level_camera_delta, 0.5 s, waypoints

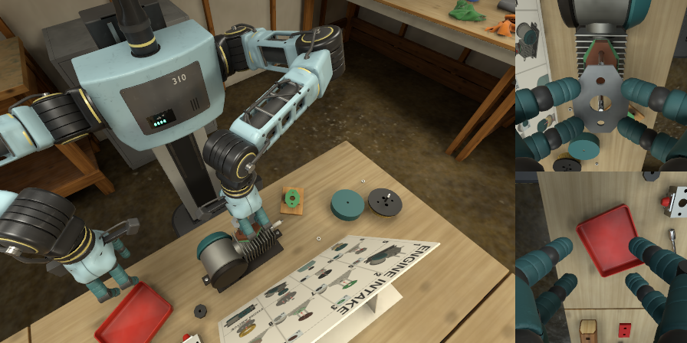R -309 505 151, 0 100 0, 55 0 -84, 46, tips 19 -31 131, 19 31 131, -19 31 131, -19 -31 131. L -63 526 268, 0 100 0, -54 0 84, 27, tips 18 21 109, 19 -22 109, -19 -22 109, -19 22 109. Base. Camera 723, -5 79 61, 100 7 0

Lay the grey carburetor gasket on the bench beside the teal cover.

R500500500500500500499t500500500i500500500m500500500r500500500 L566506557500487501486t500495497i500508496m500509496r500492496 B501500500
